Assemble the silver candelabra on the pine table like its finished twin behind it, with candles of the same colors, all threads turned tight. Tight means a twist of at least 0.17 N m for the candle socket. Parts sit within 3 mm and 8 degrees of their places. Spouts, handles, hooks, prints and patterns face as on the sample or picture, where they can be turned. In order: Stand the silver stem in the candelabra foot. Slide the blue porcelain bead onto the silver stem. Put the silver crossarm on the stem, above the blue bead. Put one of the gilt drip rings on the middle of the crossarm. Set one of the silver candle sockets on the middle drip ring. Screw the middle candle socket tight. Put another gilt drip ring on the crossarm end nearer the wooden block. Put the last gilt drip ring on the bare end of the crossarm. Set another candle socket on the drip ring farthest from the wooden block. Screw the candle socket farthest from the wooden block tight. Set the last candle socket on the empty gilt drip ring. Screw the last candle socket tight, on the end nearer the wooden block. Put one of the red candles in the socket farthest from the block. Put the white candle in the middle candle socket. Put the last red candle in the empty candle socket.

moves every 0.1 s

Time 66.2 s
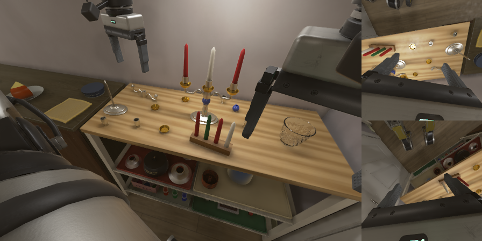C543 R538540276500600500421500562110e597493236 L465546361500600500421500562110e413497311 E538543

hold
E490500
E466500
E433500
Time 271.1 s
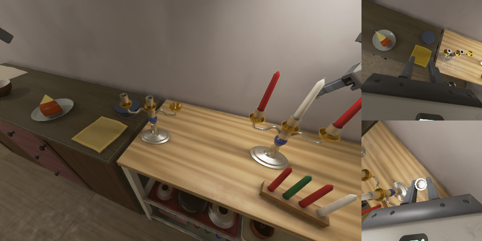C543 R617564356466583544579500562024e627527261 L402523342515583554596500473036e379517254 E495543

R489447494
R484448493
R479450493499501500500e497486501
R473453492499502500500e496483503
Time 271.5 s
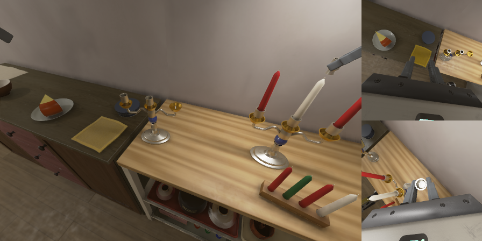C543 R611544353466583544579500561024e626522261 L402523342515583554596500473036e379517254 E495543

R468456491500502500500
R462463491500502500500
R456470491500502500500
R451479491500502500500 L499500500
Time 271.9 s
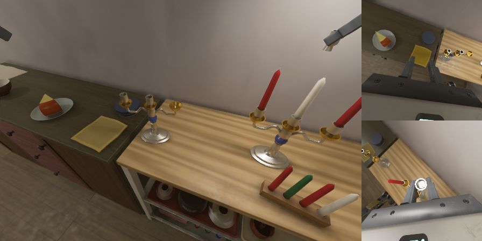C543 R591525349468583545581499558024e625515263 L402522342515583554596500473036e379516254 E495543

R448487492500502501500
R446496493500503501500
R446504494
R446511496500502500500e491489512
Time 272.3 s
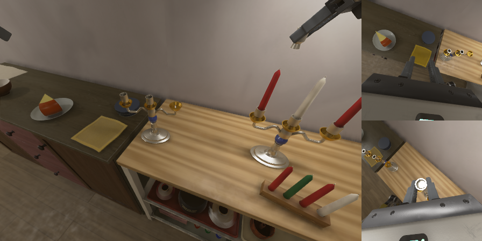C543 R568524346470583547583499555024e622512267 L402522342515583554596500473036e379516254 E495543

R447516498500503501500e489488514
R449520499500503501500
R452525500500502500500
R453528501500502500500
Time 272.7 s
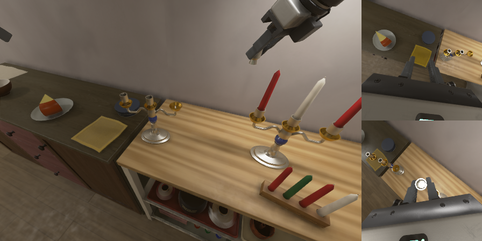C543 R545535346472583548586499552024e616508274 L402522342515583554596500473036e379516254 E495543

R454530501500502501500
R456532500500502501500e478494523
R457534500500502500500e475494524
R458535500500502500500e472497525
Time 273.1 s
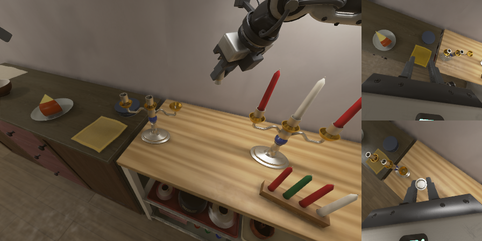C543 R526549346473583549587500549024e606505285 L402522342515583554596500473036e379516254 E495543

R459536500500503500500
R460537499
R461536498500502501500
R467530498500502501500
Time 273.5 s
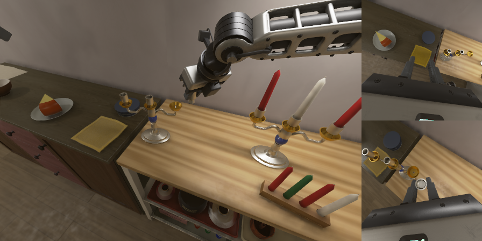C543 R508565346474583549589500546024e592507296 L402522342515583554596500473036e379516254 E495543

R476522498500502500500
R485514498
R492507499
R497503499
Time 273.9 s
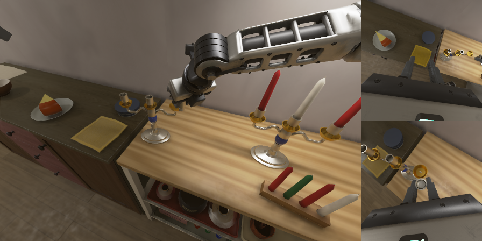C543 R502570345475583550590500545024e584509301 L402522342515583554596500473036e379516254 E495543

hold
hold
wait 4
R497500506
R493500513
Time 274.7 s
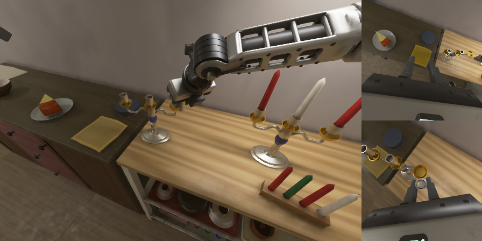C543 R502571346475583550590500545024e584509301 L402522342515583554596500473036e379516254 E495543

R490501517e487500505
R489501518
R491500515501500500500
R495501509
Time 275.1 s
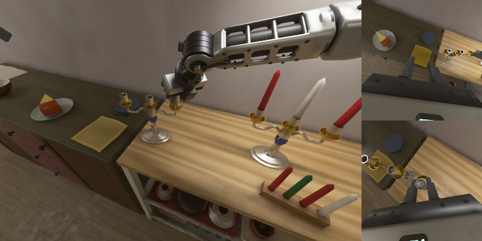C543 R498571353476583550590500544024e578510304 L402522342515583554596500473036e379516254 E495543

R498502504
R499505501
R500509500
R500510500
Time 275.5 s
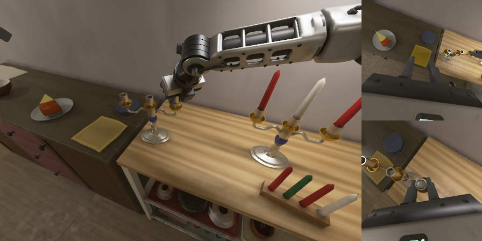C543 R497573354476583550590500544024e577512304 L402522342515583554596500473036e379516254 E495543

R500506500
hold
hold
R500502500500500500512
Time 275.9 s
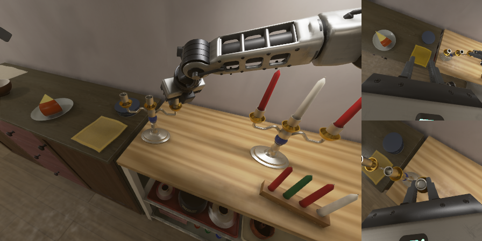C543 R497575355475583550590500544024e577512305 L402522342515583554596500473036e379516254 E495543

hold
R500501500
hold
R500500500496500498500 L504506499501501500471
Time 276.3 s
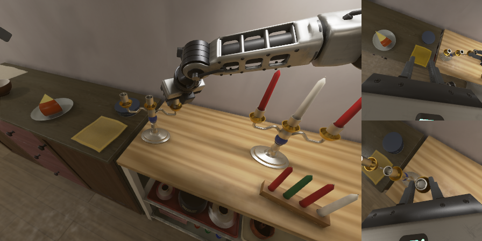C543 R497575354475583550590500544036e577512305 L402522342515583554596500473036e379516254 E495543

R501501500489500494500 L510517498503504499500
R500502499484500492500 L516530496504507497500
R500502499483500492500 L522540494505510495500
R501502499482500491500 L526546493506512494500
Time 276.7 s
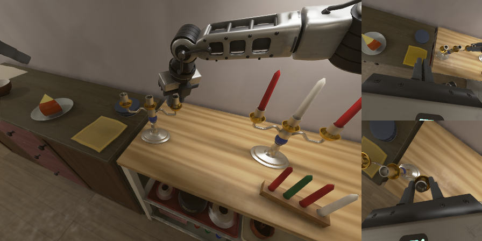C543 R497576354486595529590500544036e570513306 L410537340526578557592497461003e375523248 E495543

R501501498482500491500 L528547494506513494500
R501501498483500491500 L528547496506513494500
R501500499483500492500 L529547498506512494500
R501500499487512494483 L529546501506512495500
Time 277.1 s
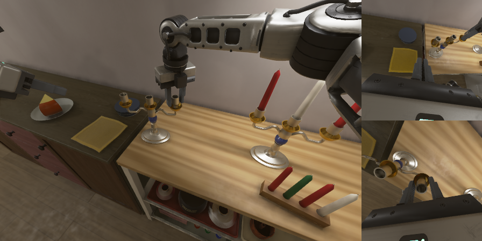C543 R498576353498600503591500543036e557516308 L423558339543570557583494444003e373530241 E495543

R501500499494533498500 L530545503507513495500e500509503
R501501500499547500500 L531544505507513494500e502509510
R501500501500551500500 L532543508507512494500
R500500501500552500500 L532543511506512494500
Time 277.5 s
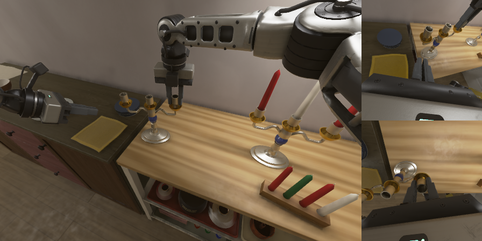C543 R498576353500600500599500485024e554515308 L435575341558561554572494430003e374535245 E495543

R500500501500552500500 L532543512506512495500
R500500500500552500500e497492498 L532541514507512495500
R500500500500552500492 L532540516507512495500
R500500500500552500500 L532540517507512495500
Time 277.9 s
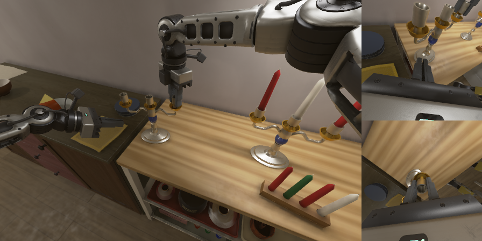C543 R498576353500600500550500413024e553513307 L451595348574550546555496417003e380547258 E495543

R500500500500552500500 L532540517507513495500
R500500500500552500500 L529535515506511496500
R500500500500552500500 L522526511505508497500
R500500501500528500512 L514518508503505498500
